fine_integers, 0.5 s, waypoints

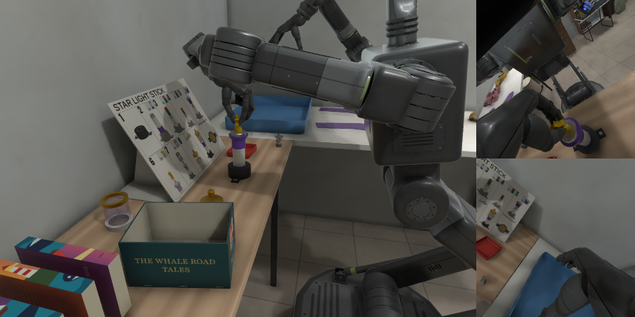R 374 -403 334, 0 0 -100, 100 0 0, 96, tips 15 -12 123, 21 106 124, 4 106 125, -13 107 122, -28 104 102. L 447 10 181, -4 2 -100, 100 7 -3, 6, tips 15 -34 124, 24 -55 126, 7 -56 124, -10 -42 56, -22 -42 51. Base. Camera 198 812 415, 28 -88 -39, -96 -29 -3
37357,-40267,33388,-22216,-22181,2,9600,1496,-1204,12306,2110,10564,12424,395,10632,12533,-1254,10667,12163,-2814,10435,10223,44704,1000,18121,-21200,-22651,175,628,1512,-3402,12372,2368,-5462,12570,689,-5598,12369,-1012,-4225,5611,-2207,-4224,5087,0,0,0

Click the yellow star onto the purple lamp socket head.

37455,-40275,33410,-22221,-22187,10,9600,1492,-1200,12307,2113,10562,12425,393,10631,12533,-1256,10666,12164,-2815,10434,10224,44839,1052,18729,-21150,-22609,184,0,1777,-5481,11617,2120,-4348,12139,557,-4756,12018,-965,-4100,5749,-2154,-4182,5108,0,-52,-3
